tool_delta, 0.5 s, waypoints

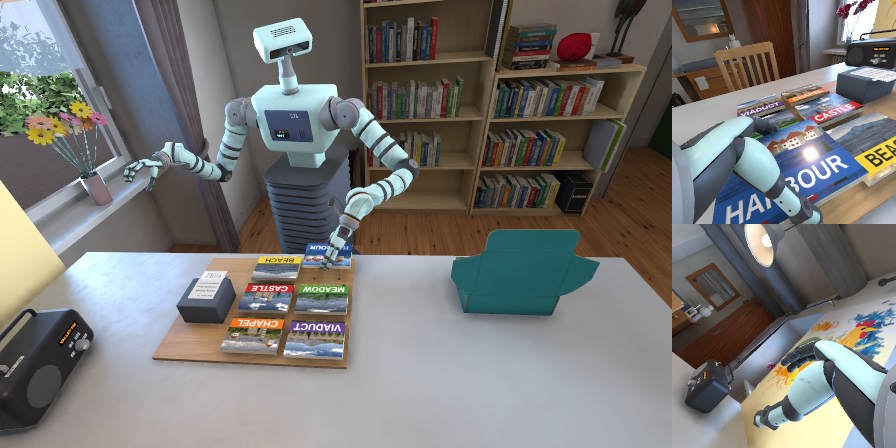R -701 459 966, -25 60 -76, -19 -80 -57, 66, tips 13 0 105, 18 78 105, 3 79 105. L -87 666 785, -57 82 6, 10 0 99, 81, tips 12 17 100, 17 -97 99, 3 -97 101. Base. Camera 1494, -4 57 82, 100 8 0

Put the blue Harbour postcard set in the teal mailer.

R500500499500500500501t500500500i500500500m500500500 L439544417502500497500t500485505i499511504m500506502
